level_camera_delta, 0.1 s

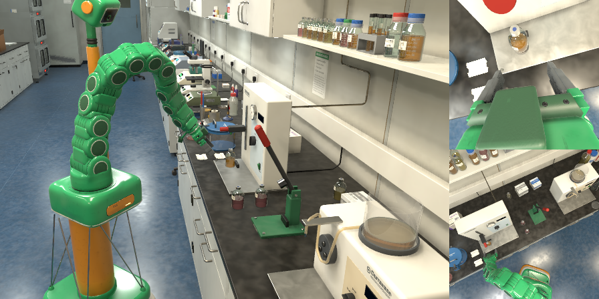R -57 699 1879, 62 78 7, 10 0 -99, 94. Camera 810, 1 35 94, 100 -2 0

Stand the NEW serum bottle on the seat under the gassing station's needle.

R487486500500502508500
